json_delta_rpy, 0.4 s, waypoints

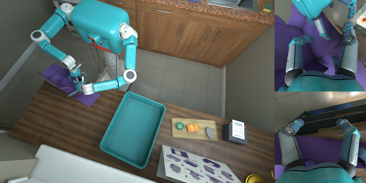R 451 -11 12, 7 0 -100, 72 69 5, 105, tips 0 -60 123, 59 0 123, 0 58 123, -59 0 123. L 522 54 59, -9 -77 -64, -99 15 -5, 126, tips 0 76 122, 32 0 123, 0 -100 105, -63 0 120. Base. Camera 746 671 991, -38 -18 -91, -44 90 1

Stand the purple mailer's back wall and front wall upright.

{"right": {"position": {"x": -3.8, "y": -0.6, "z": -9.3}, "rotation": {"roll": -0.4, "pitch": 2.1, "yaw": 0.5}, "grip": 0.72, "thumb": {"thumb_x": 0.0, "thumb_y": -0.1, "thumb_z": 0.0}, "index": {"index_x": 0.4, "index_y": 0.0, "index_z": -0.1}, "middle": {"middle_x": 0.0, "middle_y": -6.6, "middle_z": 1.1}, "ring": {"ring_x": 6.4, "ring_y": 0.0, "ring_z": 1.4}}, "left": {"position": {"x": -2.9, "y": -0.9, "z": -3.1}, "rotation": {"roll": 0.0, "pitch": 0.3, "yaw": -0.2}, "thumb": {"thumb_x": 0.0, "thumb_y": -1.7, "thumb_z": 0.8}, "index": {"index_x": -0.3, "index_y": 0.0, "index_z": -0.1}, "middle": {"middle_x": 0.0, "middle_y": 7.9, "middle_z": 7.3}, "ring": {"ring_x": -2.0, "ring_y": 0.0, "ring_z": -2.2}}}
